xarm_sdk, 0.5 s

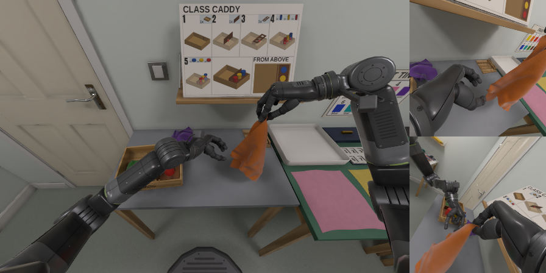R 441 -176 357, 11 41 -90, 23 88 43, 0, tips 14 38 125, 24 47 125, 7 50 126, -10 43 56, -22 42 50. L 442 -72 186, -7 -78 -62, -100 9 1, 34, tips 15 -22 124, 24 -71 125, 6 -72 126, -10 -40 66, -21 -39 60. Base. Head 0 42. Camera 94 -1 612, 72 0 -70, 0 -100 0
right.set_servo_cartesian([441.1, -175.8, 357.0, 154.8, -0.1, 165.5])
right.set_gripper_position(0)
right.move_thumb(13.6, 38.5, 125.2)
right.move_index(24.4, 47.3, 124.7)
right.move_middle(7.1, 49.8, 126.1)
right.move_ring(-10.5, 43.1, 55.8)
right.move_little(-21.9, 41.7, 50.4)
left.set_servo_cartesian([441.9, -71.8, 185.6, 179.4, -51.8, -94.6])
left.set_gripper_position(302)
left.move_thumb(15.3, -22.4, 124.4)
left.move_index(23.7, -71.3, 125.4)
left.move_middle(6.2, -71.7, 125.7)
left.move_ring(-9.6, -40.2, 65.9)
left.move_little(-21.3, -39.1, 59.8)
base.move(0.0, 0.0, 0.0)
head.move(-0.1, 42.0)

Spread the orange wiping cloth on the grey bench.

right.set_servo_cartesian([441.2, -176.1, 357.0, 154.8, -0.1, 165.5])
right.move_thumb(16.1, 52.6, 120.6)
right.move_index(22.3, 42.6, 123.0)
right.move_middle(5.9, 43.6, 122.9)
right.move_ring(-10.7, 43.4, 55.6)
right.move_little(-21.4, 41.7, 50.3)
left.set_servo_cartesian([439.4, -106.3, 186.4, 179.7, -52.1, -94.8])
left.set_gripper_position(299)
left.move_thumb(15.4, -22.7, 124.5)
left.move_index(24.3, -71.1, 125.9)
left.move_middle(6.2, -71.8, 125.7)
left.move_ring(-9.7, -40.1, 65.5)
left.move_little(-20.8, -39.2, 59.2)
